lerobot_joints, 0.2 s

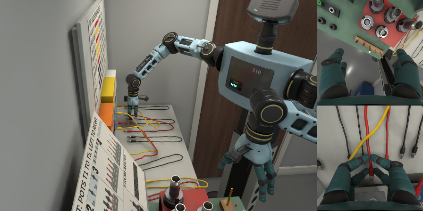R joints 38 92 -78 89 92 -49 -57, 320 -554 886, 1 0 -100, 59 81 0, 0, tips 19 -9 130, 19 8 130, -19 15 130, -19 -9 130. L joints 80 56 -63 102 -92 109 -46, 471 270 1175, 0 0 -100, 0 -100 0, 112, tips 19 66 131, 19 -66 131, -19 -66 131, -19 66 131. Torso joints 825. Base. Camera 952 484 1646, -54 -68 -49, -80 60 5
{"right_j1.pos": 38.0, "right_j2.pos": 92.1, "right_j3.pos": -78.3, "right_j4.pos": 89.4, "right_j5.pos": 92.3, "right_j6.pos": -49.4, "right_j7.pos": -57.3, "right_grip.pos": 0, "right_thumb_x.pos": 18.8, "right_thumb_y.pos": -8.6, "right_thumb_z.pos": 129.8, "right_index_x.pos": 18.6, "right_index_y.pos": 7.7, "right_index_z.pos": 129.6, "right_middle_x.pos": -18.6, "right_middle_y.pos": 14.5, "right_middle_z.pos": 130.1, "right_ring_x.pos": -18.6, "right_ring_y.pos": -8.8, "right_ring_z.pos": 129.6, "left_j1.pos": 80.3, "left_j2.pos": 56.2, "left_j3.pos": -63.2, "left_j4.pos": 101.8, "left_j5.pos": -91.6, "left_j6.pos": 109.4, "left_j7.pos": -45.9, "left_grip.pos": 100, "left_thumb_x.pos": 18.6, "left_thumb_y.pos": 66.1, "left_thumb_z.pos": 131.0, "left_index_x.pos": 18.6, "left_index_y.pos": -66.1, "left_index_z.pos": 131.0, "left_middle_x.pos": -18.6, "left_middle_y.pos": -66.1, "left_middle_z.pos": 131.0, "left_ring_x.pos": -18.6, "left_ring_y.pos": 66.1, "left_ring_z.pos": 131.0, "t1.pos": 824.6, "forward.pos": 0.0, "left.pos": 0.0, "turn_left.pos": 0.0}

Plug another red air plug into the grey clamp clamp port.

{"right_j1.pos": 40.2, "right_j2.pos": 93.8, "right_j3.pos": -75.3, "right_j4.pos": 89.1, "right_j5.pos": 93.7, "right_j6.pos": -53.8, "right_j7.pos": -61.2, "right_grip.pos": 0, "right_thumb_x.pos": 18.7, "right_thumb_y.pos": 8.8, "right_thumb_z.pos": 120.0, "right_index_x.pos": 18.6, "right_index_y.pos": -18.8, "right_index_z.pos": 112.8, "right_middle_x.pos": -18.6, "right_middle_y.pos": -14.5, "right_middle_z.pos": 114.0, "right_ring_x.pos": -18.6, "right_ring_y.pos": 17.2, "right_ring_z.pos": 113.7, "left_j1.pos": 80.3, "left_j2.pos": 56.2, "left_j3.pos": -63.2, "left_j4.pos": 101.8, "left_j5.pos": -91.6, "left_j6.pos": 109.4, "left_j7.pos": -45.9, "left_grip.pos": 100, "left_thumb_x.pos": 18.6, "left_thumb_y.pos": 66.1, "left_thumb_z.pos": 131.0, "left_index_x.pos": 18.6, "left_index_y.pos": -66.1, "left_index_z.pos": 131.0, "left_middle_x.pos": -18.6, "left_middle_y.pos": -66.1, "left_middle_z.pos": 131.0, "left_ring_x.pos": -18.6, "left_ring_y.pos": 66.2, "left_ring_z.pos": 131.0, "t1.pos": 824.5, "forward.pos": 0.2, "left.pos": -0.1, "turn_left.pos": 0.0}
